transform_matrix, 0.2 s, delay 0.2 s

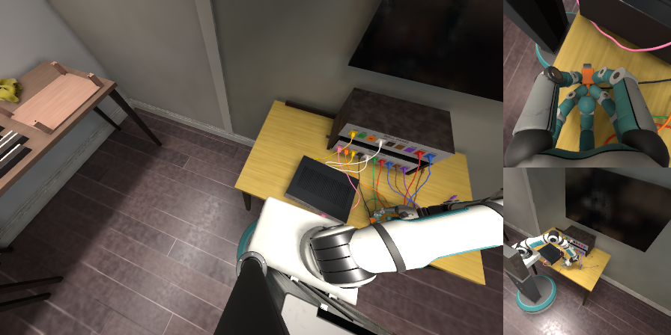R 324 -311 808, -24 56 -79, 79 -35 -49, 22, tips 0 -26 147, 25 -8 147, 8 7 146, 12 -17 93, -5 -3 145. Base. Camera -1 206 1638, 39 16 -91, 37 -93 0
matrix: 0.557 0.795 -0.241 0.324 0.748 -0.354 0.561 -0.311 0.360 -0.493 -0.792 0.808; gripper: 0.022; thumb: 0.000 -0.026 0.147; index: 0.025 -0.008 0.147; middle: 0.008 0.007 0.146; ring: 0.012 -0.017 0.093; little: -0.005 -0.003 0.145
base: 0.000 0.000 0.000

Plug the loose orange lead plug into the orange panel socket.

matrix: 0.797 0.600 -0.073 0.329 0.548 -0.666 0.506 -0.304 0.255 -0.443 -0.860 0.857; gripper: 0.020; middle: -0.005 -0.004 0.137; ring: 0.012 -0.017 0.094; little: 0.009 0.005 0.134
